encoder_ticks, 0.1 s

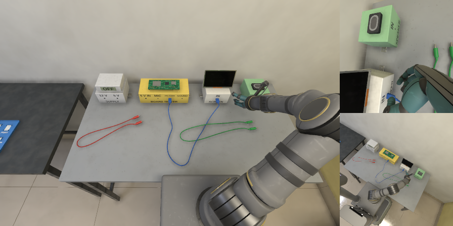R joints 57 37 29 108 51 21 46, 546 -153 106, 75 60 -27, 5 -45 -89, 19, tips 14 17 90, 14 61 92, 5 37 63. Torso joints 524. Base. Head 0 54. Camera 13 158 707, 59 0 -81, 0 -100 0
2699,2466,2379,3276,2625,2286,2567,19,14,17,90,14,61,92,5,37,63,524,0,0,2048,2048,2663

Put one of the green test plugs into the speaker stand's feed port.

2828,2536,2572,3319,2716,2020,2451,18,13,16,90,14,57,91,5,37,63,524,0,0,2048,2048,2663
